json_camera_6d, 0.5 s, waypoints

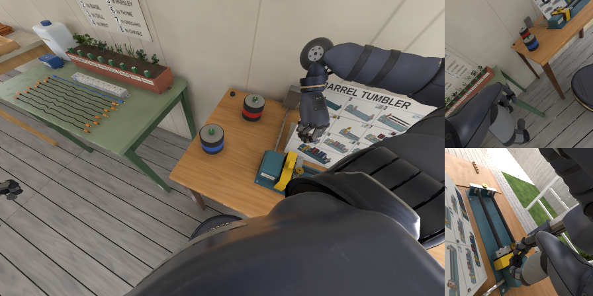R 271 -48 488, 0 53 85, 19 84 -52, 22, tips 15 26 124, 23 63 126, 6 63 125, -10 43 56, -22 42 51. L -509 138 346, 0 52 85, -57 70 -43, 21, tips 17 -22 106, 17 -73 107, 6 -43 74, -10 -40 66, -22 -39 59. Base. Camera 1408, 0 -52 -85
{"right": {"position": [0.271, -0.048, 0.488], "rotation": [0.983, -0.157, 0.098, 0.185, 0.836, -0.516], "gripper": 0.022, "thumb": [0.015, 0.026, 0.124], "index": [0.023, 0.063, 0.126], "middle": [0.006, 0.063, 0.125], "ring": [-0.010, 0.043, 0.056], "little": [-0.022, 0.042, 0.051]}, "left": {"position": [-0.509, 0.138, 0.346], "rotation": [0.825, 0.482, -0.295, -0.565, 0.703, -0.431], "gripper": 0.021, "thumb": [0.017, -0.022, 0.106], "index": [0.017, -0.073, 0.107], "middle": [0.006, -0.043, 0.074], "ring": [-0.010, -0.040, 0.066], "little": [-0.022, -0.039, 0.059]}, "base": [0.000, 0.000, 0.000]}

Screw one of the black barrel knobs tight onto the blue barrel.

{"right": {"position": [0.272, -0.047, 0.488], "rotation": [0.983, -0.156, 0.099, 0.185, 0.837, -0.515], "gripper": 0.007, "thumb": [0.016, 0.045, 0.119], "index": [0.022, 0.054, 0.123], "middle": [0.005, 0.054, 0.122], "ring": [-0.010, 0.043, 0.056], "little": [-0.021, 0.041, 0.052]}, "left": {"position": [-0.508, 0.137, 0.347], "rotation": [0.825, 0.483, -0.295, -0.566, 0.703, -0.432], "gripper": 0.022, "thumb": [0.016, -0.021, 0.106], "index": [0.017, -0.073, 0.108], "middle": [0.006, -0.043, 0.074], "ring": [-0.010, -0.040, 0.066], "little": [-0.021, -0.039, 0.059]}, "base": [0.000, 0.000, 0.155]}
